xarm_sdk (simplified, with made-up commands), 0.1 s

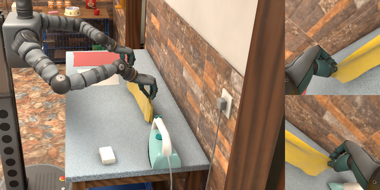R 602 -276 929, 27 3 -96, 96 10 27, 0, tips 16 37 125, 22 51 126, 7 50 127, -12 46 122, -27 49 109. L 564 77 928, 27 3 -96, -96 -11 -27, 0, tips 15 -36 125, 20 -50 126, 5 -49 125, -13 -47 122, -28 -49 109. Camera 271 -1710 1684, 18 87 -46, 98 -18 4
right.set_servo_cartesian([602.2, -275.7, 929.4, 164.2, 0.2, 96.1])
right.set_gripper_position(0)
right.move_thumb(15.9, 37.2, 125.0)
right.move_index(21.8, 51.2, 125.7)
right.move_middle(7.1, 50.3, 127.0)
right.move_ring(-12.5, 46.5, 122.1)
right.move_little(-27.2, 49.1, 109.4)
left.set_servo_cartesian([563.7, 76.7, 927.8, -164.3, 0.2, -83.6])
left.set_gripper_position(0)
left.move_thumb(15.2, -36.1, 124.9)
left.move_index(20.1, -50.2, 125.5)
left.move_middle(4.5, -49.1, 125.2)
left.move_ring(-12.5, -47.1, 122.0)
left.move_little(-27.6, -48.7, 109.4)

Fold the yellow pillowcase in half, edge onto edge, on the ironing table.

right.set_servo_cartesian([565.7, -280.7, 906.7, 161.6, 0.3, 96.1])
right.move_thumb(18.5, 69.7, 109.3)
right.move_index(19.2, 34.4, 118.0)
right.move_middle(5.0, 38.8, 120.5)
right.move_ring(-12.5, 46.4, 122.1)
right.move_little(-27.5, 49.4, 109.4)
left.set_servo_cartesian([527.6, 72.8, 905.9, -161.8, 0.1, -83.7])
left.move_thumb(19.0, -68.3, 110.1)
left.move_index(19.3, -31.6, 117.4)
left.move_middle(4.9, -41.8, 121.3)
left.move_ring(-12.5, -47.5, 121.9)
left.move_little(-27.5, -48.7, 109.4)
